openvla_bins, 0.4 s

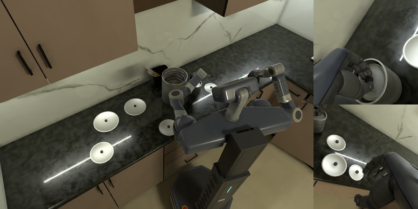R 670 -153 1473, 2 65 76, -26 -73 63, 48, tips 15 15 124, 21 79 125, 4 79 125, -13 80 122, -27 81 109. L 325 -176 1735, 0 62 78, 4 78 -62, 11, tips 15 -34 125, 23 -59 125, 5 -59 125, -10 -43 56, -22 -42 51. Base. Camera 1321, -2 -64 -77

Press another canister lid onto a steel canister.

128 128 128 128 128 128 167 128 119 129 128 137 129 128 136 128 128 115 122 129 121 127 128 129 130 128 128 128 0 128 128 128 128 128 128 128 128 128 128 128 128 128 128 128 128 128 128
